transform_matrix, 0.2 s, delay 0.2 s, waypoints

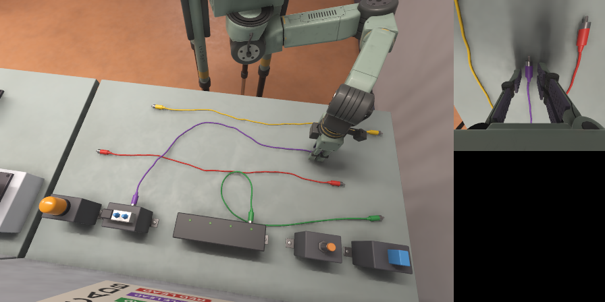R 604 125 27, 4 8 -100, 90 -44 0, 30. Base. Camera 793 -204 677, -37 8 -93, 24 97 -1
matrix: 0.436 0.899 0.039 0.604 0.896 -0.438 0.078 0.125 0.087 0.001 -0.996 0.027; gripper: 0.030
base: 0.000 0.000 0.000

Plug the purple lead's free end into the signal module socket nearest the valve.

matrix: 0.425 0.904 0.041 0.603 0.901 -0.427 0.080 0.126 0.090 0.003 -0.996 0.021; gripper: 0.000
base: -0.001 0.000 0.000
